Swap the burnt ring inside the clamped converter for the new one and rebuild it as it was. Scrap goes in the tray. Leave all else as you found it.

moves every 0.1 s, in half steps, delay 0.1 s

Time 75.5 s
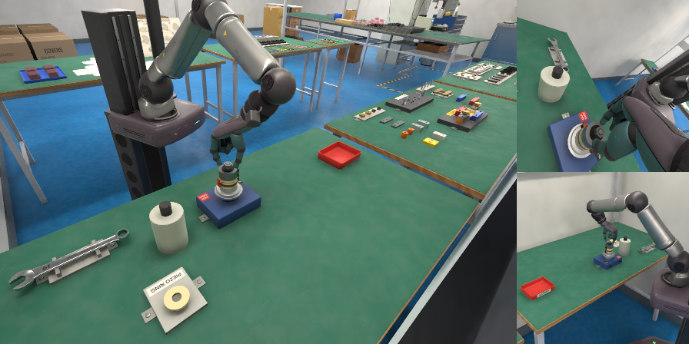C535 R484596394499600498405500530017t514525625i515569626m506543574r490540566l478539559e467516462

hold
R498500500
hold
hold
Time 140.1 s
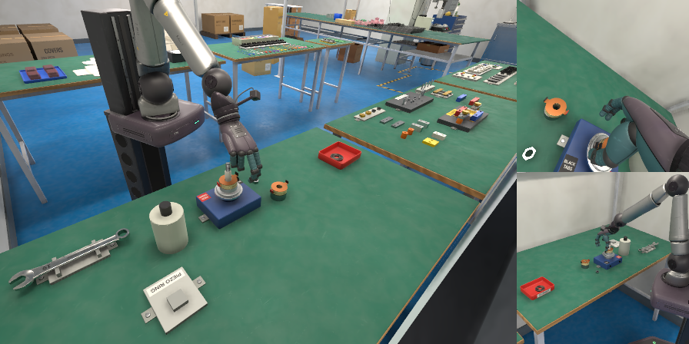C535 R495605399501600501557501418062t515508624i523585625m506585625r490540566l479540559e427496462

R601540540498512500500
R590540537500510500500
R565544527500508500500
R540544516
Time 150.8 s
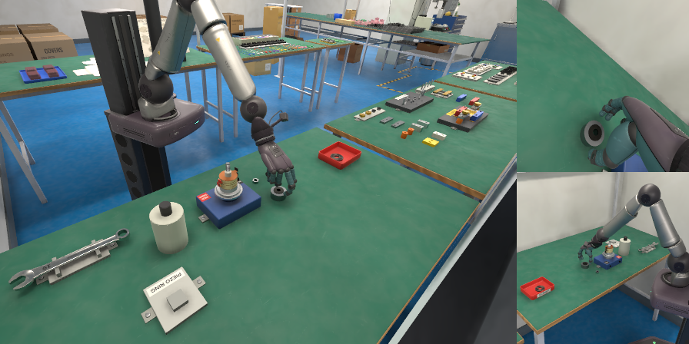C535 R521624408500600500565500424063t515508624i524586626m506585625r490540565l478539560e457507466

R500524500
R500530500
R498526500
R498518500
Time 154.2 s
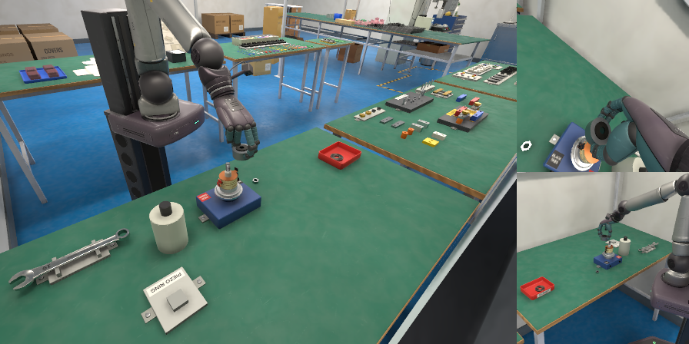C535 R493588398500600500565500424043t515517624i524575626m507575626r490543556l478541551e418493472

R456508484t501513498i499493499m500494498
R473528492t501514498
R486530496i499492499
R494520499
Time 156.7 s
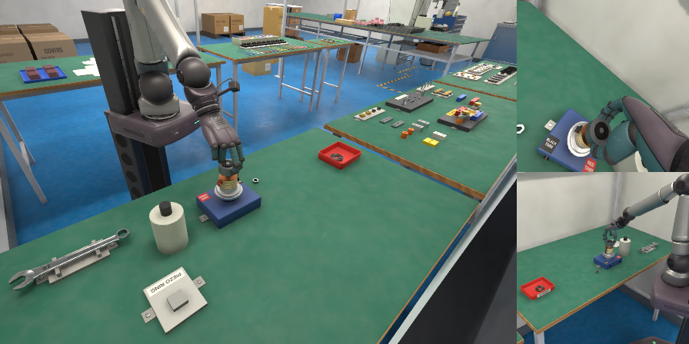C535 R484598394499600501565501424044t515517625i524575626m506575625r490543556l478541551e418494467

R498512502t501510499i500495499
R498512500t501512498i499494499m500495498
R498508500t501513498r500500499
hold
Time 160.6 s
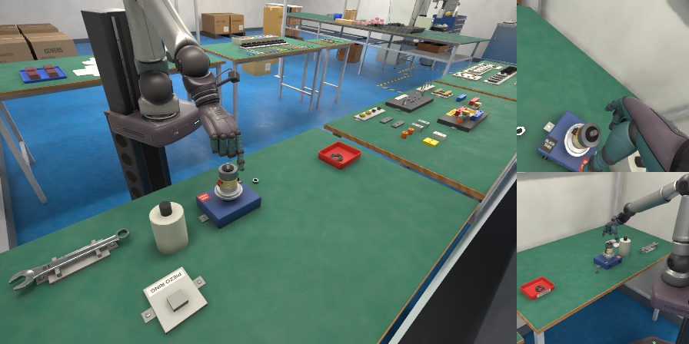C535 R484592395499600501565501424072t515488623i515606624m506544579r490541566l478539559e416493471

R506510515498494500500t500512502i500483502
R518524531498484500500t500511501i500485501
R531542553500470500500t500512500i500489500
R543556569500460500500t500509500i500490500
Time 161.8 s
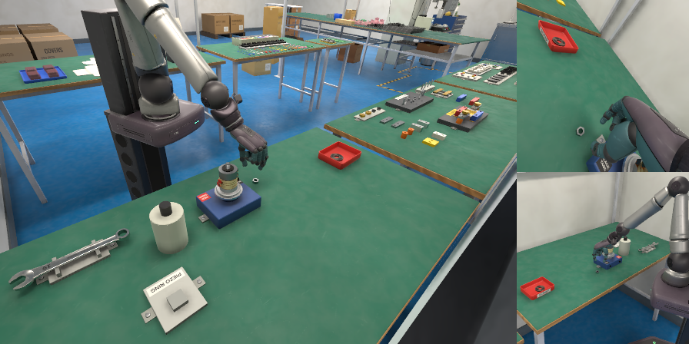C535 R501615421499600499595500468022t515520625i516571626m506543574r490541566l478539559e419500450

R504550513t500507499i500494499r500500499
R499534506500494500500t501514497i501489497m501500497r500500497l501500498
R500516502500496500500t500501500i500502500m500501501r500500501l501500500
Ri499506501r500500501
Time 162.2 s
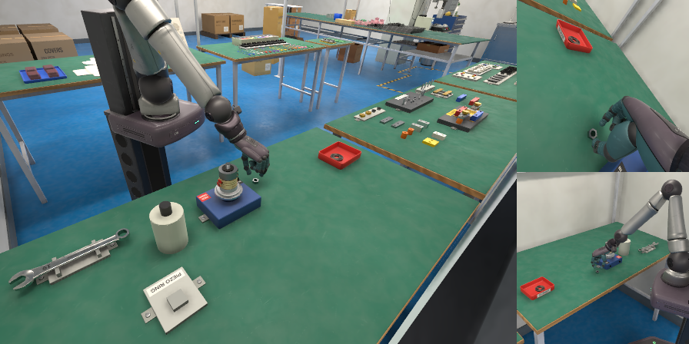C535 R503626425500600499598500479011t515527624i516563624m506543573r490540565l479539559e422505441

hold
Rl500500501
hold
hold
R498510502
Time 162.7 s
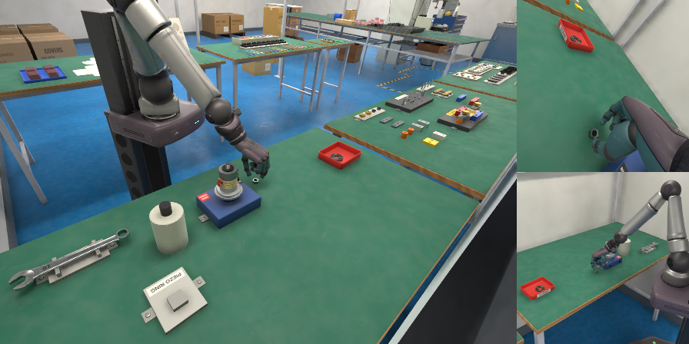C535 R503627425500600500598500480016t515525624i515568625m506544575r490540566l479539560e422506439

R498520502
R498524502
R498520500
R498516502
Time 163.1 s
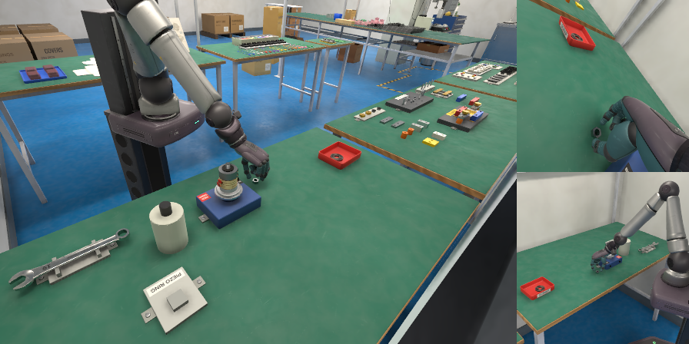C535 R503629425500600500598500480017t515525624i515568625m506544575r490540566l479539560e423507438

R498514502
hold
hold
hold
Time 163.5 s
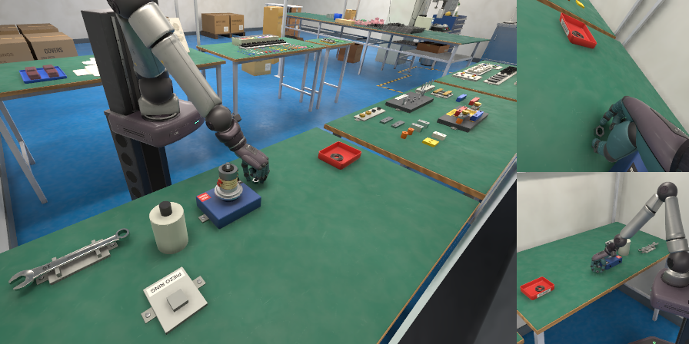C535 R503632425500600500598500480017t515525624i515569625m506544575r490540566l479539560e425509436

Rt500505500i500495500
hold
Rt500505500i500495500
Rt500504500i500494500
Rt500504500i501494500
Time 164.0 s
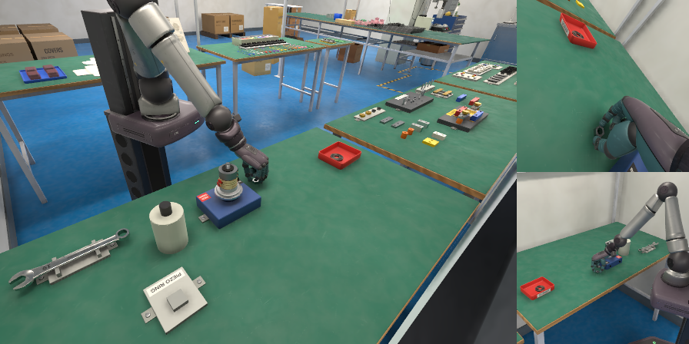C535 R503632425500600500598500480010t515530624i515565626m506544575r490540566l479539560e425509436

R498500500t500504500i501494500
Rt500502499i501495498m500500499
Rt500509497i501489496m500500497r500500498l500500498
Rt501516495i502484494r500500497
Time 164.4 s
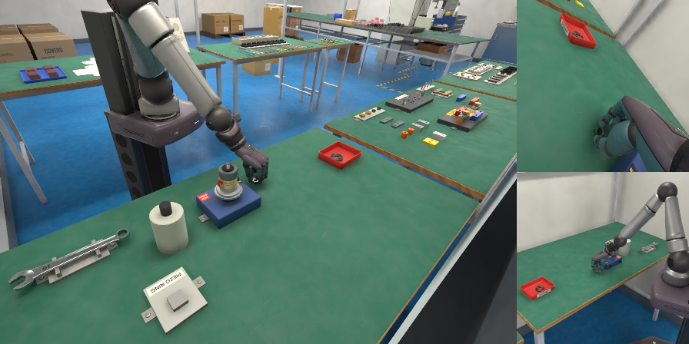C535 R503632425500600500598500480007t515531625i516561626m506544574r490540566l479539560e424509436

Rt502518494i503484494m500500497l501500497
R498498502m500500497r500500497
R498486502m500500497r500500497l501501497
R498472502i502484494m500500497
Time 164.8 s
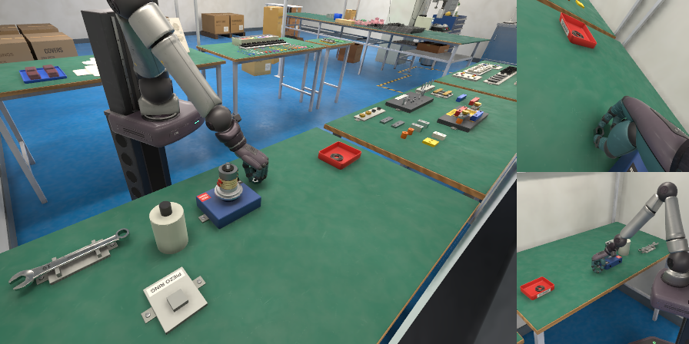C535 R503632425500600500598500480005t515532624i517561625m506544570r490540562l479539557e424509436

R498450500500494500500m500500497r500500497l500500498
R497432495500488500500m500500497l500500498
R491412489500480500500m500500497r500501497l500500498
R487402480500476500500
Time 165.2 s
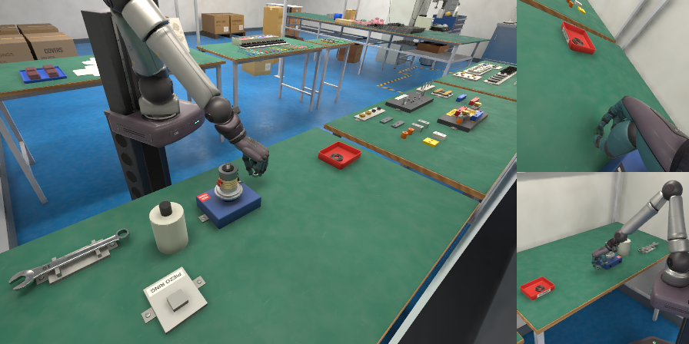C535 R503623425500600500599500485005t515532624i516561625m506544567r490540559l479540554e420506439

R483410475500474500500m500500497l500501498
R480424471500470500500r499501498
R475432462502458500500
R468430451502446500500
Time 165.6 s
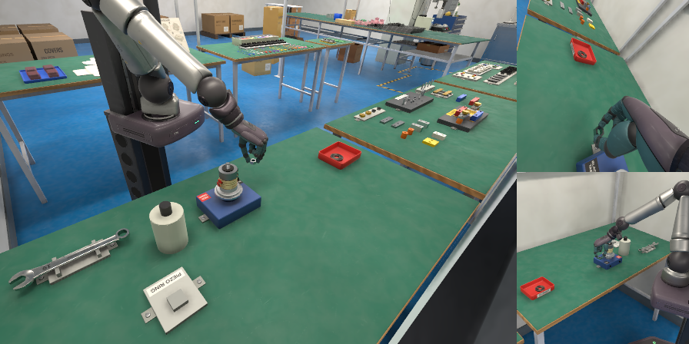C535 R500609421500600499600500501005t515532624i516561625m506545564r490541557l479541552e406505440

R458428436502436498500t503517494m500501499r500502499l500501499
R450428424500432498500e439572433
R447432418500432500500
R445438418500434500500
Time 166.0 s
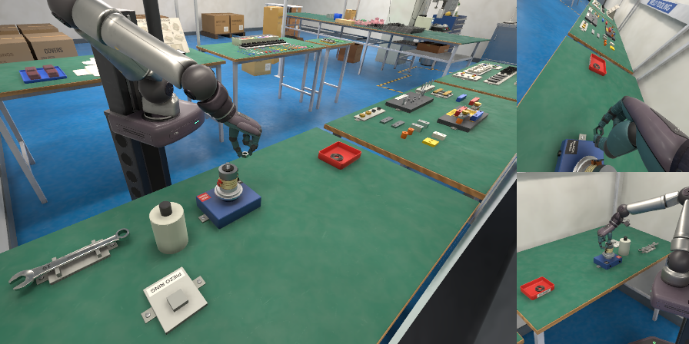C535 R494597410501600499593500537006t516533624i516561625m506545563r490543556l478542551e394514431

R452450427502440500500
R460464440502446500500
R471488460502458502500
R481508475500470502500
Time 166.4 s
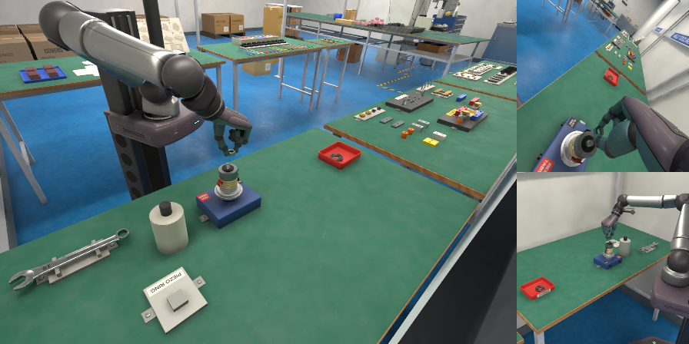C535 R486588397501600500575499567006t516533624i516561625m506545563r490543556l478542551e391525421

R489520488500482502500
R495520495
hold
hold
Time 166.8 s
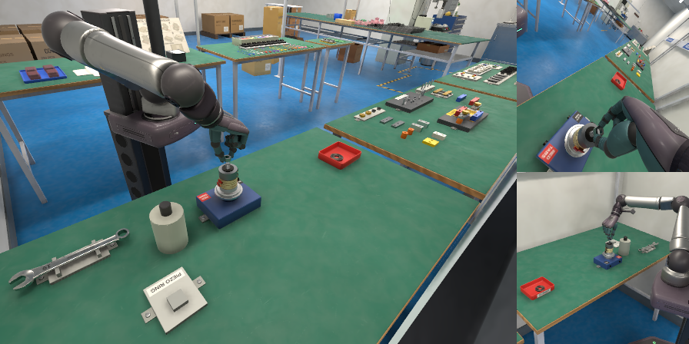C535 R484591394501600500567499574006t516533624i516561625m506545563r490543556l478542551e393529418

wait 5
R499498504
R499498504500498500500
hold
hold
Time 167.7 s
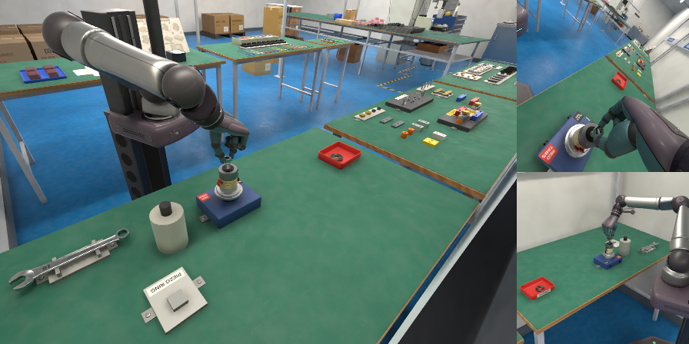C535 R484592395500600500567499575006t516533624i516561625m506545563r490543556l478542551e394529417

hold
R499504504
R499508504498500498500
R499510504
R500508502
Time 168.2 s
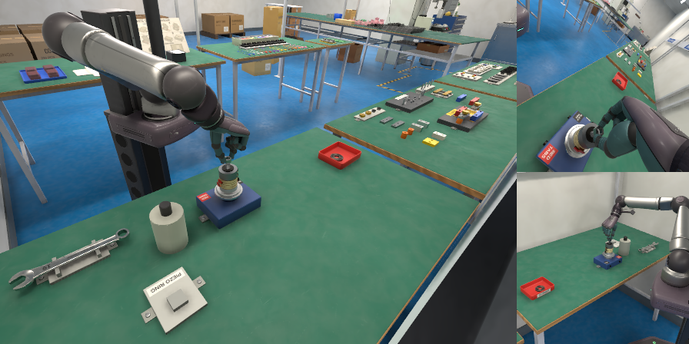C535 R484592395500600500566499575006t516533624i516561625m506545563r490543556l478542551e394529417

R500506502500500498500
R498506502
R498508502
R498510502
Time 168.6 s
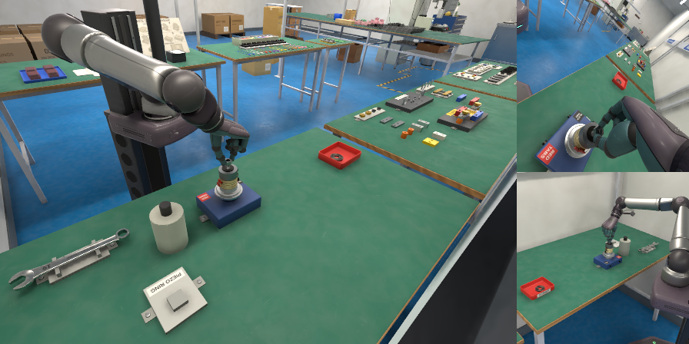C535 R484594395502600500566499575006t516533624i516561625m506545563r490543556l478542551e393530417

R499510504
R499510504
hold
hold
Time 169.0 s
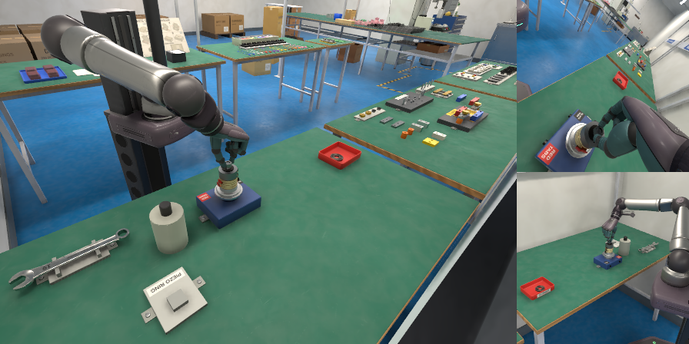C535 R484596395502600500566499575006t516532624i516561625m506545563r490543556l478542551e393531416

hold
R500500502500528500500
R500500502500558500500
R499500504500594500500
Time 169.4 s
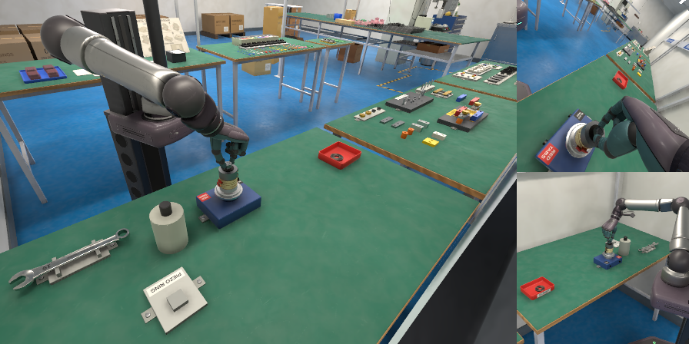C535 R484596395502600500569499573006t516532624i516560625m506545563r490543556l478542551e392530417

R499500504500620500500
R499500504500638500500
R500500502498642500500
R500502502498628500500
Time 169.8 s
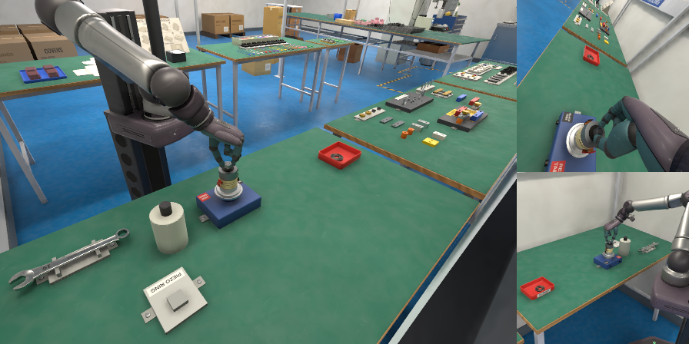C535 R484596395501600500598500518006t515532624i516560625m506545563r490543556l478542551e387515432

R498502502498610498500
R498502502498596498500t504517495
R498500502498584498500e598452605
R500500502498572500500
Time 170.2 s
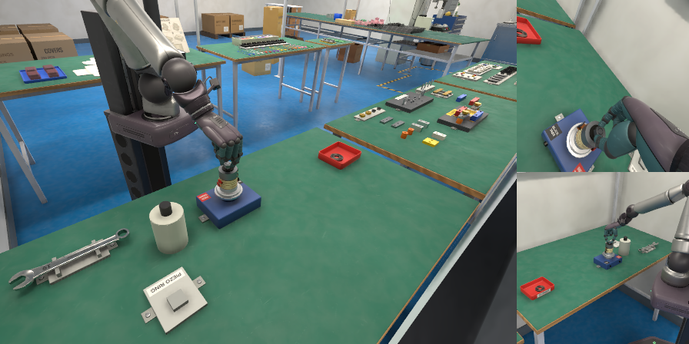C535 R484596395500600499587499450006t515532624i516560625m506545563r490543556l478542551e402498455

R500500502500564500500
R500500502500560500500
R500500502500558500500
R500500502500564502500
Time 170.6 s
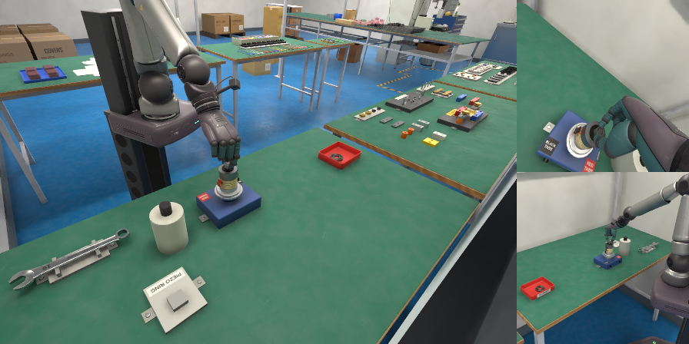C535 R484596395500600499560499420006t515532624i516561625m506545563r490543556l478542551e416494468

R500500502500572502500
R500500500498580502500
R500500500498590502500
R498500500498610502500e562516474
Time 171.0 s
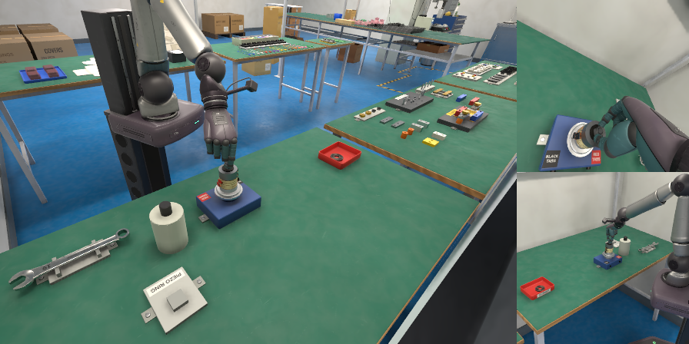C535 R484596395500600500524500403006t515533624i516561625m506545563r490543556l478542551e423493472

R500500500498628502500
R500500500500640502500
R500500500499646504500
R498500500501648504500
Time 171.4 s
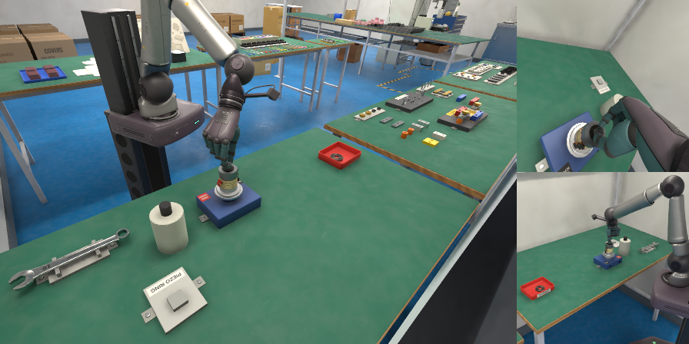C535 R484596395500600500456500410006t516532624i516561625m506545563r490543556l478542551e435497467

R498500502501648504500e592564432
R498500502502646502500t505517494i502485495
R498500502502638502500
R498500502502616502500
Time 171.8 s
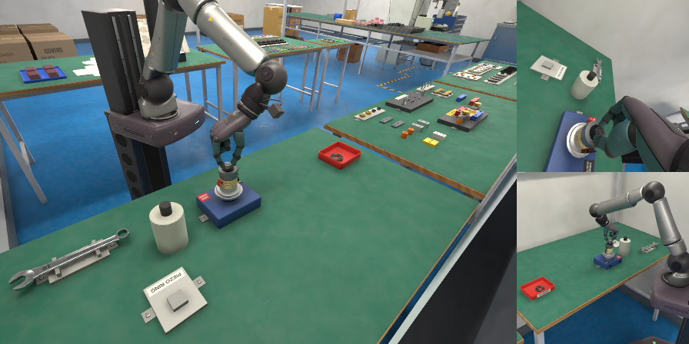C535 R484596395499600500403499476006t516532624i516561625m506545563r490543556l478542551e450506457

R498500500502584502500
R498498500502548500500
R498498500502522500500
hold
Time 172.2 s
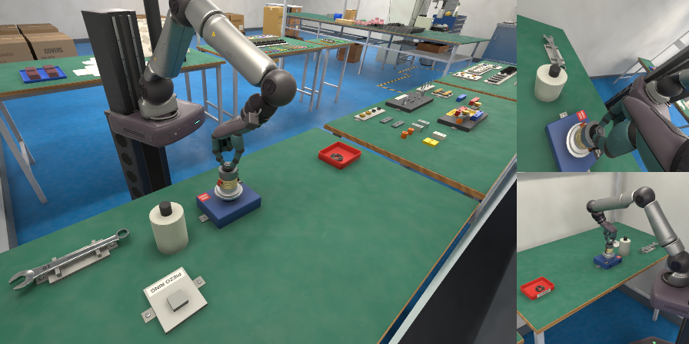C535 R484596395499600501405499531006t517532624i516561625m506545563r490543556l478542551e456513449

Rt501517495i502484495
hold
Rt501515495i502485495
R498500502500498500500t501507498i501493498
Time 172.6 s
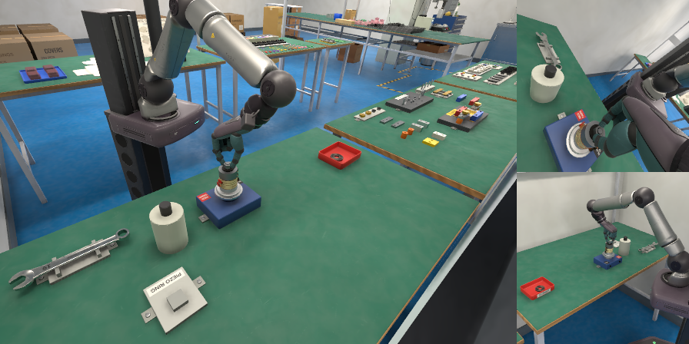C535 R484596395499600502406499534006t517532624i515561626m506545562r490543556l478542551e456514449

R498500502498498500500t501500500i500501500
R498500500496496497500t501498500i500503500
Rt501496500i500505500
R498500500498480500500t500494500i500506500m500500502r500499502l500499501
R500498502500456500500t498495500m500497505r500498506l501498505
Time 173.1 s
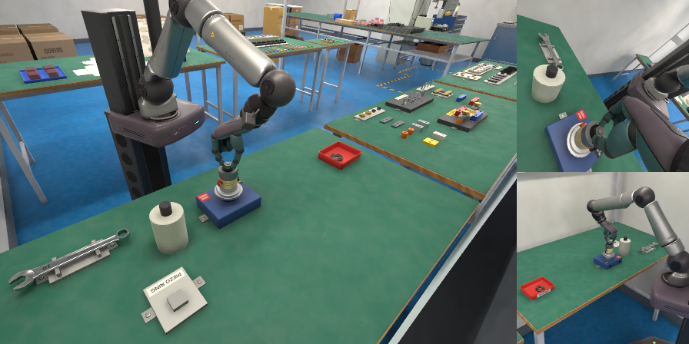C535 R484596395500600500405500532010t518530624i515564626m506545562r490543556l478542551e456513449

R500498502500420500500m500498508r500498504l500498504e475468533
R498498502500388500500t498499500m500500506r500497504l501499506
R498498502500366500500t499500500m500500502r500498504
R500498502500356500500m500500502l501499504
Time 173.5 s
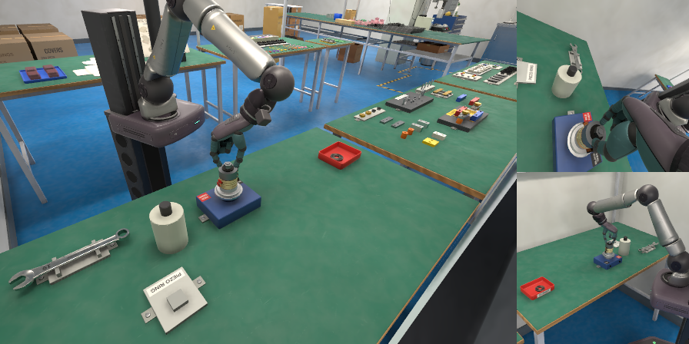C535 R484597395500600500400500494016t516525624i515569626m506543570r490541561l478540555e452509454

R500498502500352500500m500500502l500500502
R500498502498352500500r500500502
R498498502498352500500m500500502l500500501
R497498504498352500500m500500502r500501501
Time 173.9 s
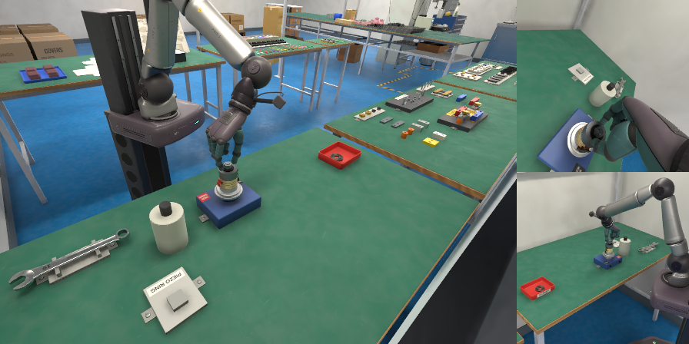C535 R484597395500600501431501427016t515525624i515569626m506543571r490539564l479539559e439499465

R497498504498370500500m500500502r500501501
R498498502498394498500
R498498500498414498500
R498498500498424498500
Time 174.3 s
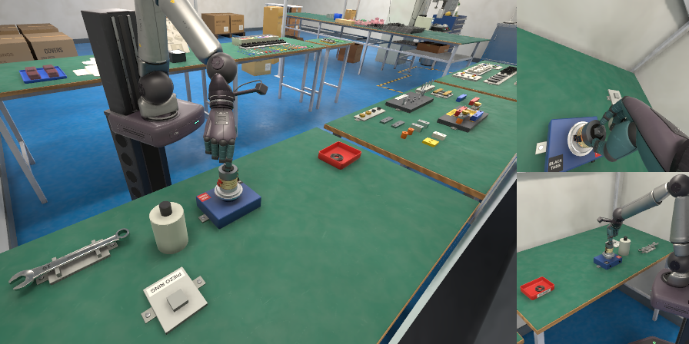C535 R484597395499600501514501401016t515525624i515569626m506543574r490540566l479539560e425494472

R496498497498430498500
R496498497498434500500e452502467
R496498497498436500500
R498498498500436500500
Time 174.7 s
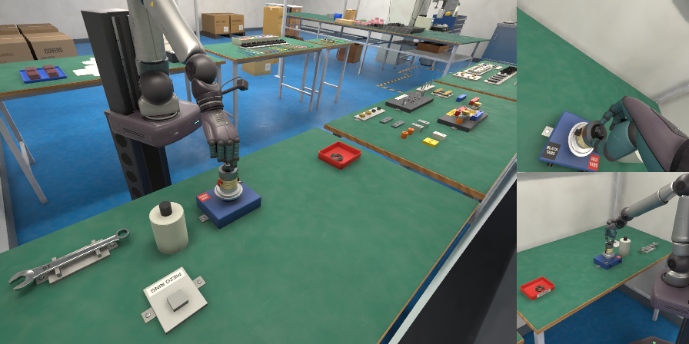C535 R484597395499600500554500416016t515525624i515569626m506543574r490540566l479539560e418493470

R498498498500432500500
R498498500500420498500
R498496500500408498500
R498494500500396498500
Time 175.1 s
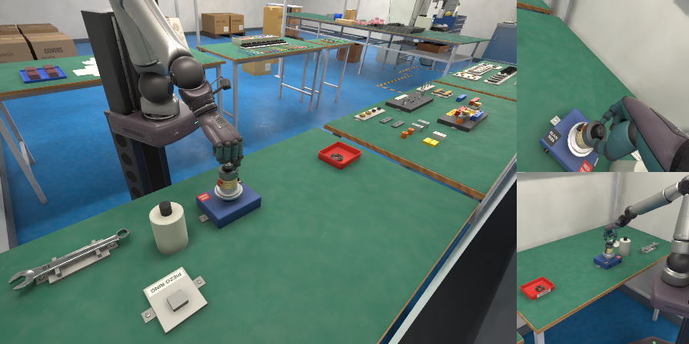C535 R484597395499600500582501443016t515525624i515569626m506543574r490540566l479539560e407496459

R498494500500378498500
R498496500500364498500
R498498498500356498500
R498502498500354498500
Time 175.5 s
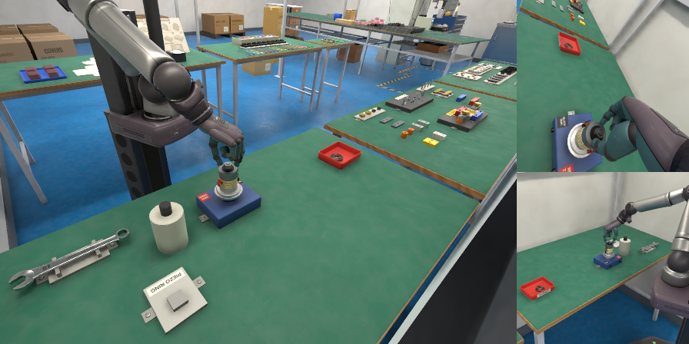C535 R484596395500600500600500508016t515525624i515569626m506543574r490540566l479539560e391511437

R498504500500352500500
R498504502500352502500
R498502502500352502500
R500502502499360504500
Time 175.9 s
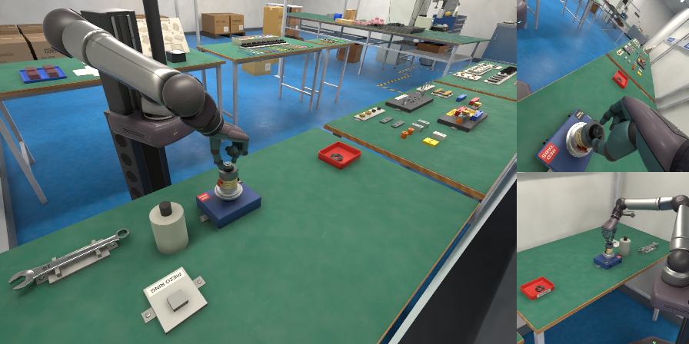C535 R484596394502600500559499581016t515525624i515569626m506543574r490540566l479539560e396530416

R499500504499382504500
R501500504499414504500
R499498504499450504500
hold
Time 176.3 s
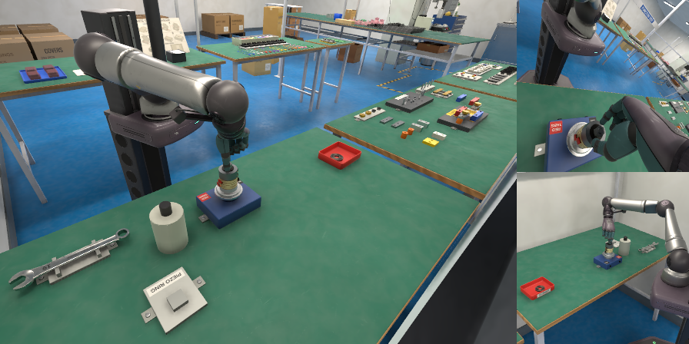C535 R484596394501600501491500600016t515525624i515569626m506543574r490540566l479539560e413538410

hold
hold
R500500502500508500500t500502500i500496500
R500500502500514500500t500505500i500494500e488504498
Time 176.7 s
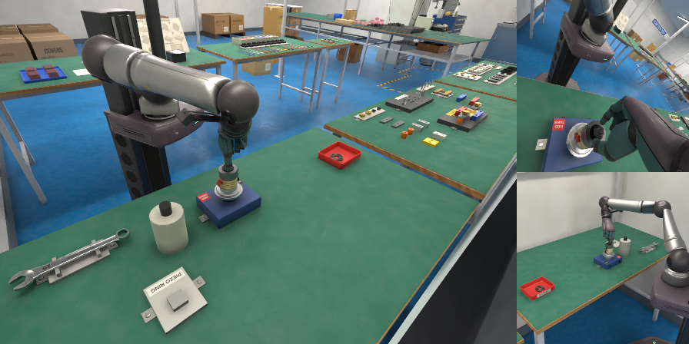C535 R484596395500600501481499598016t515525624i515569626m506543574r490540566l479539560e416538409

R500500502500514500500i500494500
R500498502498512500500t499505500i500493500
R498498502498528500500t499504500i500493500
R498498502498554500500t500504500i500498499
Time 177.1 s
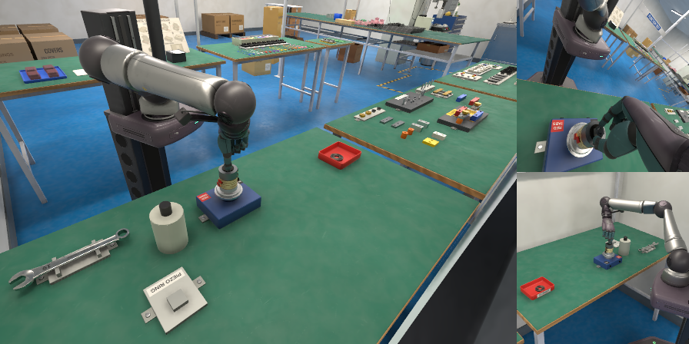C535 R484596395500600501488499599009t515529624i515564626m506543574r490540566l479539560e414539409

R498500502500588500500t501502499i501494498
R498500502500616500500t502509497i502488496m500500499r500500498l500500498
R500498502500634498500t502515495i503481494m500500497r500500497l501500497e394440554
R498498502500642498500t502517494i503480493
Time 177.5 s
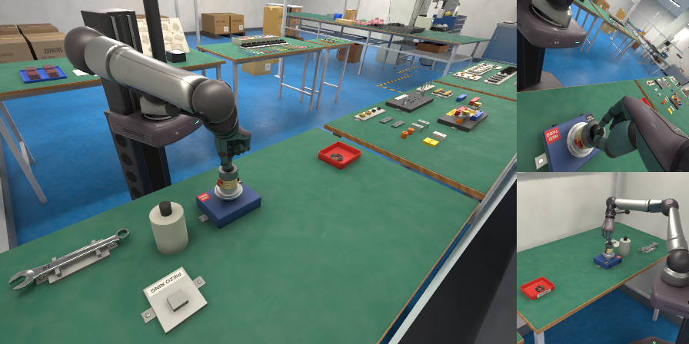C535 R484597395500600500531500595006t515531624i516561626m506544574r490540566l478539559e404534412

R498498502500644498500m500500497r500500497l501501497
R498498502500644498500m500500497r500500497
R498498502500644498500t503517495m500500497l500500498
R498498502500642498500m500500497r500500497l500500498
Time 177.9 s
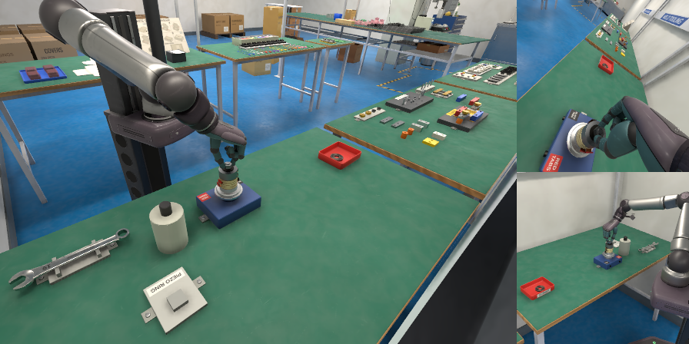C535 R484597395499600500591501541005t514532624i515560626m506544570r490540562l479540556e390519427

R496500501498630500500
R496500501498614500500i503482493m500500497r500501497l500501498
R498500502498600500500
R498498502498586500500e591452602
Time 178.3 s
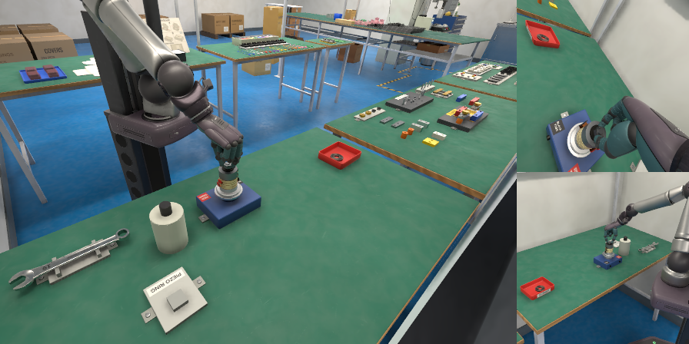C535 R484597395499600501594501465005t514532624i515560626m507544567r490540559l479540553e399501450

R497498504498574500500m500500497r499501499l500501498
R497498504498566500500
R497498504498562500500
R497498504500562500500m500501499r500501499
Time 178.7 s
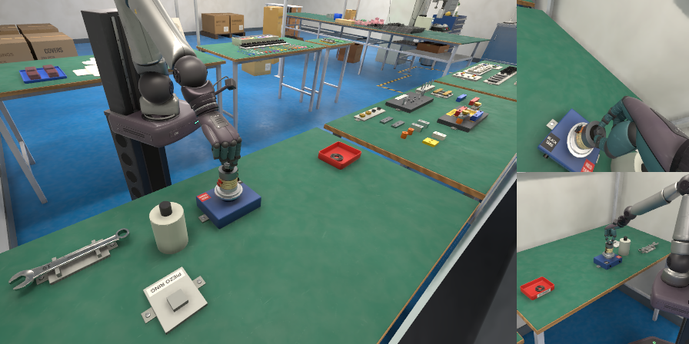C535 R484597395500600500567501426005t514532624i515560626m507544564r490541557l478541551e413494465

R497498504500566500500
R498498502500572500500e538500517
R498498502498574502500
R498498502498588502500
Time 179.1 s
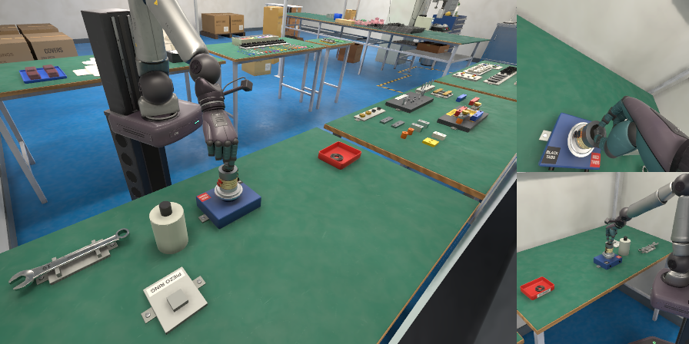C535 R484597395500600501535501406006t514533624i515561626m507545563r490542556l478542551e421493471

R500498502498610502500
R500498502500628502500
R500498502500640502500
R500498502500642502500e597544445
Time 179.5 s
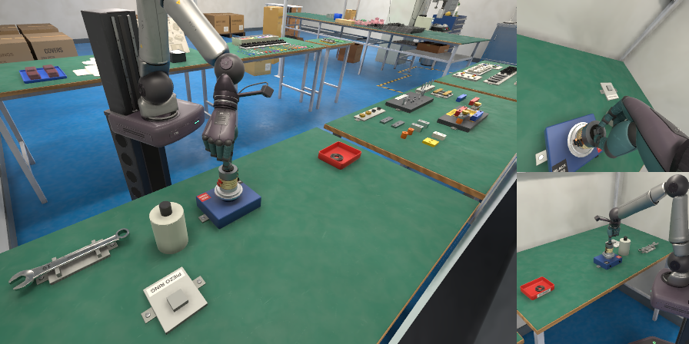C535 R484597395501600501476501403006t515532624i515561626m507545563r490542556l478542551e430495469

R500498502499644504500
R500498502499630504500
R500498502502604502500
R500498502502570502500
